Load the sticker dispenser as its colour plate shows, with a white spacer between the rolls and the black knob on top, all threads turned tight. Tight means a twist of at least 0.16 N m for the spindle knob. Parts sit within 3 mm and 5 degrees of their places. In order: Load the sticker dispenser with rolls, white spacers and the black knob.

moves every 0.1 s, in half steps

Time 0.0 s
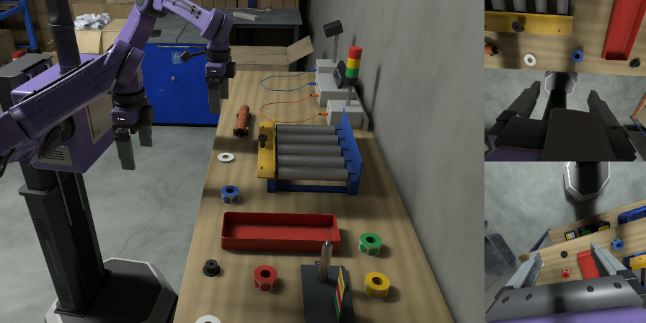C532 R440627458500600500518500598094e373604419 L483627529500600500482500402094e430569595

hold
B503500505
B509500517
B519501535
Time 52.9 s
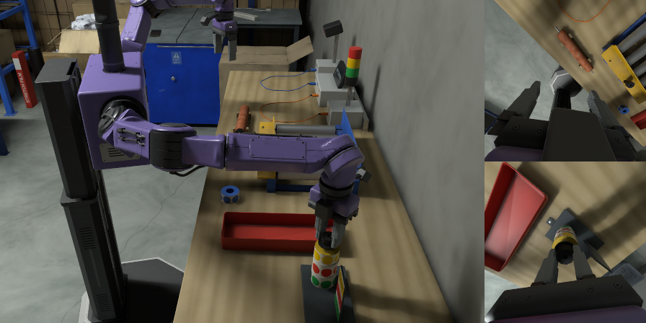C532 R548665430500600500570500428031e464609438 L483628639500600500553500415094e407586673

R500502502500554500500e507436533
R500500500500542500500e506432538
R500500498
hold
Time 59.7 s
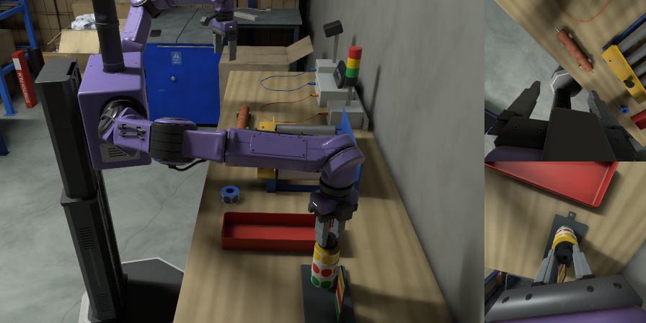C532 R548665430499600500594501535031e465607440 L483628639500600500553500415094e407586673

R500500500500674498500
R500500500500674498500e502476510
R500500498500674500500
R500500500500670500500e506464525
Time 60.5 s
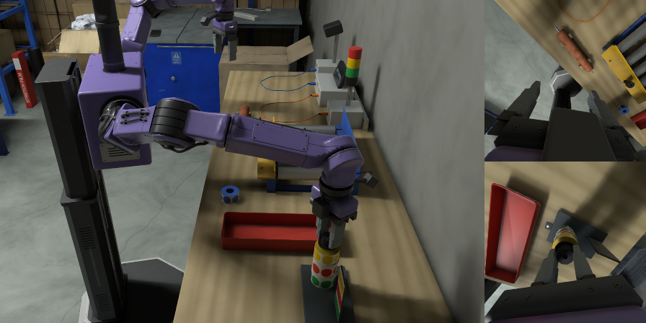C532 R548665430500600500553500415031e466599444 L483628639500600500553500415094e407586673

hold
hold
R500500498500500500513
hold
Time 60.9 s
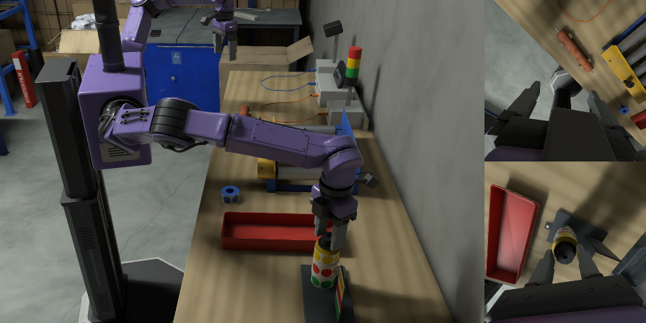C532 R548665430500600500552500414044e466599444 L483628639500600500553500415094e407586673

R500498500500496500500e501494506
R500498502500458498500e501490506
R500498502500410498500
R500500500500366498500
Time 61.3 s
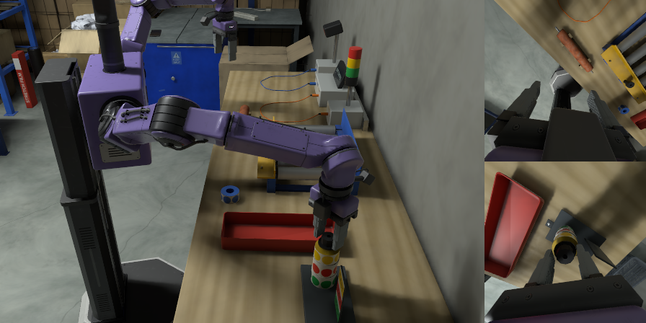C532 R548665430500600500570500429044e466598445 L483628639500600500553500415094e407586673

R500500500500342500500e495524483
R500500498500332500500
R500500500498328500500
R500500498498328498500e493528479
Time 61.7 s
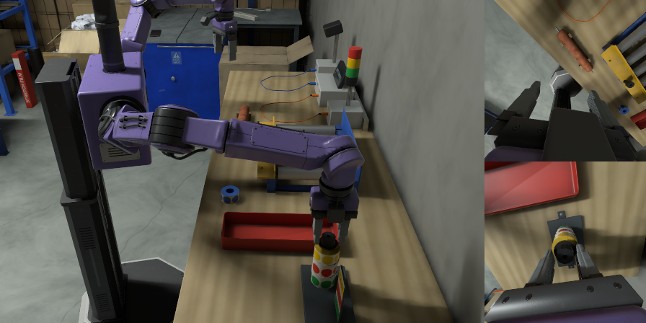C532 R548665430500600500600500507044e465601442 L483627639500600500553500415094e407586673

R500500500498328498500
R500498500500328500500e495532483
R500500500500328500500
R500500500500328500500
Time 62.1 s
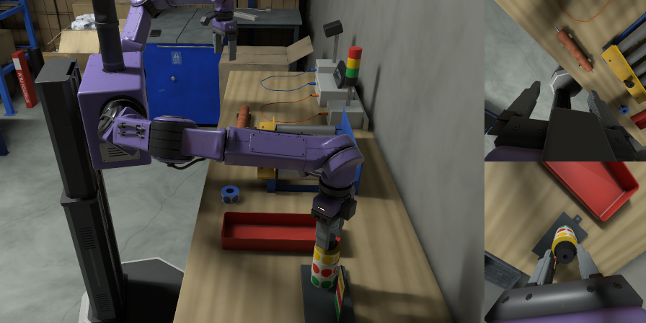C532 R548665430500600500557500582044e464606440 L483627639500600500553500415094e407586673

R500500500500328500500
R498500500500326500500
R498500500498326500500e498526490
R500500500500326498500
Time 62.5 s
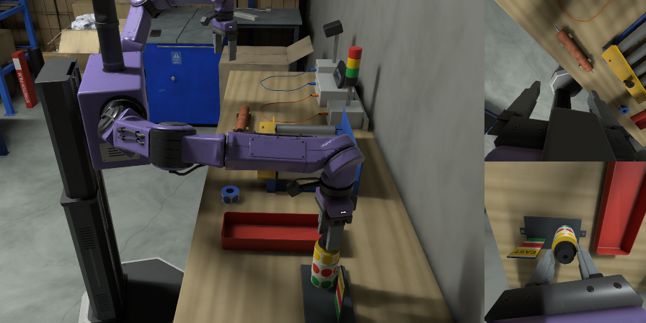C532 R548665430500600500471500596044e464609438 L483628639500600500553500415094e407586673

R500500500500328498500
R500500498500328498500
R500500498498328500500
R500500500498328500500
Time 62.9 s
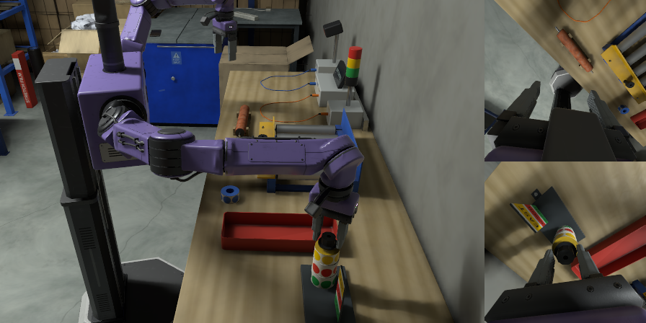C532 R548665430500600500407500537044e464612437 L483627639500600500553500415094e407586673

R500500502498328500500
R500500500500326500500e499520496
R500500500500326500500
R500500500500326500500
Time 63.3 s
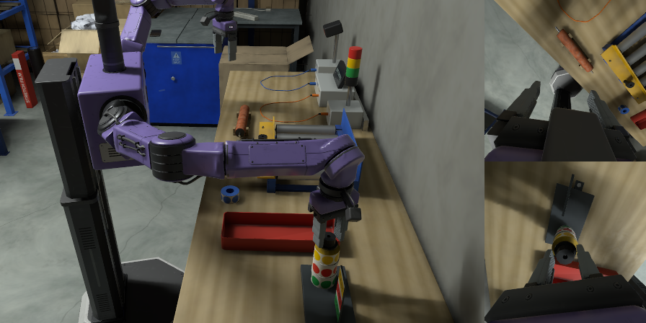C532 R548665430500600500413500450044e464614437 L483628639500600500553500415094e407586673

R500500500500328498500
R500500500500328498500
R500498500500328498500
R500500500500328500500e502520498
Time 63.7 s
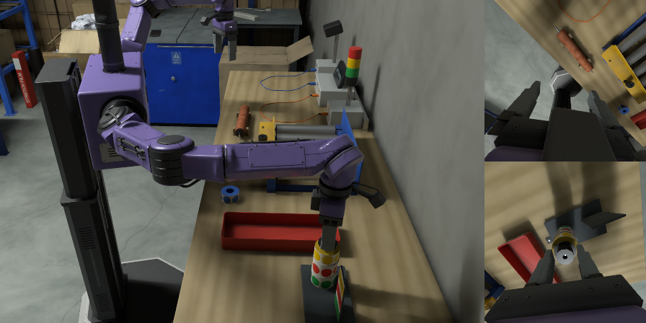C532 R548665430500600500484500401044e464616436 L483627639500600500553500415094e407586673

R500500500500330500500
R500500500500368500500
R500500500500416500460
R498500500500460500460
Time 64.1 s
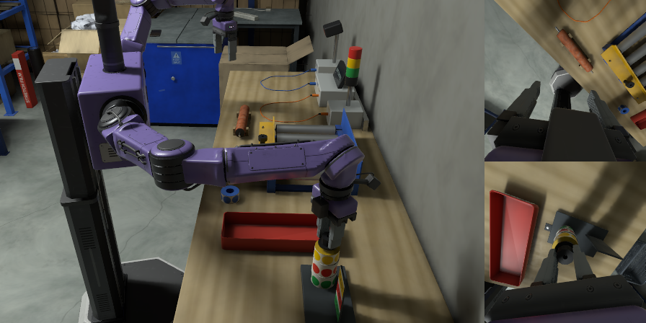C532 R548665430500600500549500413031e464618436 L483627639500600500553500415094e407586673

R498500498500486500469
hold
R500500498500502500500
R500500498500540500500
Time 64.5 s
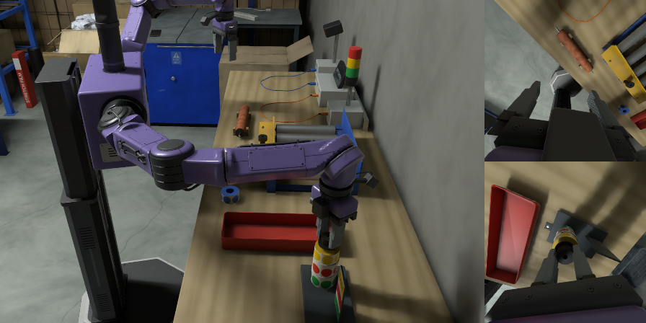C532 R548665430500600500552500414031e464618436 L483628639500600500553500415094e407586673

R500500498500590500500
R500500498500634500500
R500500498500660500500
R500500500500670502500
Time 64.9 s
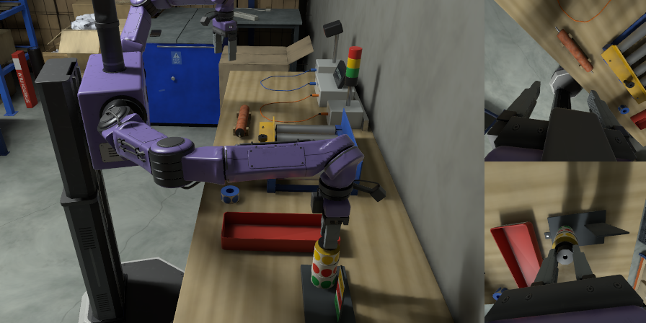C532 R548665430500600500490500400031e464617436 L483628639500600500553500415094e407586673

R498500500500672502500e500492502
R498500500500672502500
R498500500502672500500
R498500500502672500500
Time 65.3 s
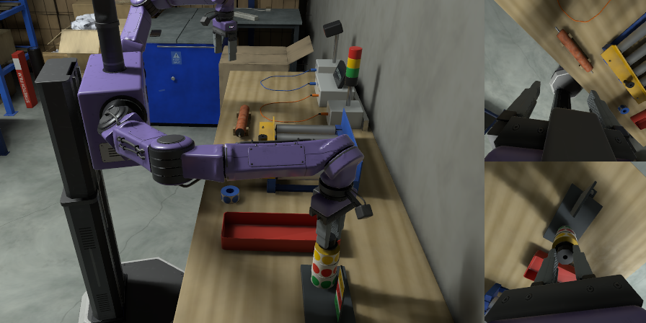C532 R548665430500600500416500445031e464616436 L483627639500600500553500415094e407586673

R498500500502674500500
R500500500502674500500
R500500500502674500500e501488504
R500500500502674500500
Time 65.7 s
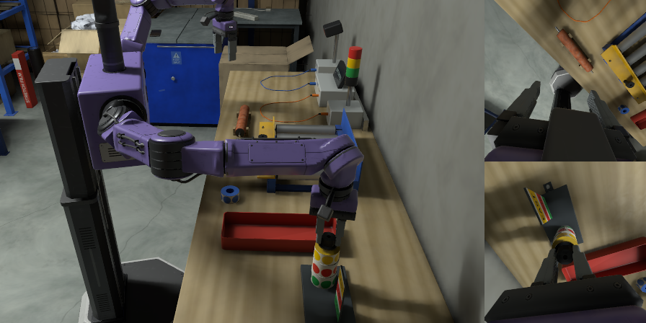C532 R548665430500600500405500532031e464613437 L483628639500600500553500415094e407586673

R500500500502672500500
R500500500502672500500
R500500500502672500500e499484504
R500500500502674500500
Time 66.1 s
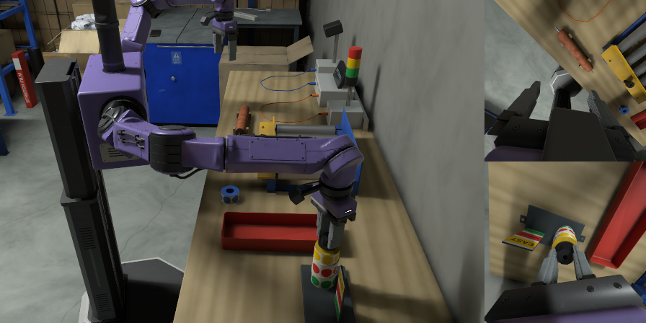C532 R548666430500600500465500594031e464611438 L483627639500600500553500415094e407586673

R500500500502674500500e496488503
R500500500502674500500
R500500498502672500500
R500500498502672500500
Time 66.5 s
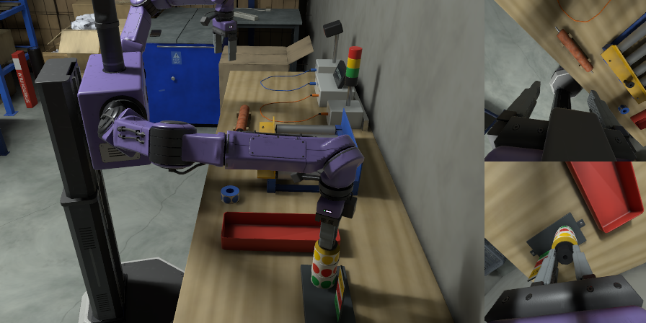C532 R548666430500600500552500586031e464608439 L483627639500600500553500415094e407586673

R500500498500674500500e502480510
R500500498500674500500
R500500498500674500500
R500500498500672500500e502474514
